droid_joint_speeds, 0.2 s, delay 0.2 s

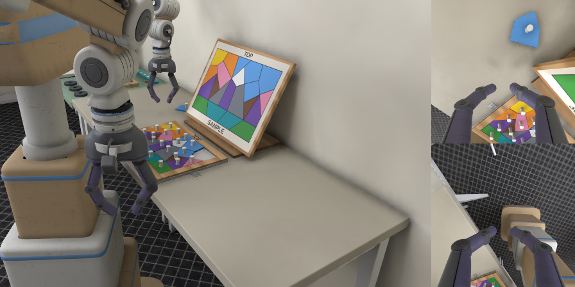R joints 96 60 -122 135 -68 -17 -19, 236 -341 156, 0 0 -100, -100 0 0, 23, tips 0 -20 146, 0 20 146. L joints 83 64 -124 114 -53 -18 -58, 259 394 75, 0 -1 -100, 98 -22 0, 23, tips 0 20 146, 0 -20 147. Torso joints 643. Base. Camera 343 -848 528, 7 89 -45, 100 -7 2

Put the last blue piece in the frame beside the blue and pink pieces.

[0.00, 0.00, 0.00, 0.00, 0.00, 0.00, 0.00, 0.82, 0.000, 0.000, 0.000, 0.000, 0.000, 0.000, 0.02, -0.19, 0.01, -0.86, 0.02, 0.53, -0.80, 0.81, 0.000, 0.000, 0.000, 0.000, 0.000, 0.000, 0.000, 0.000, 0.000, 0.00]
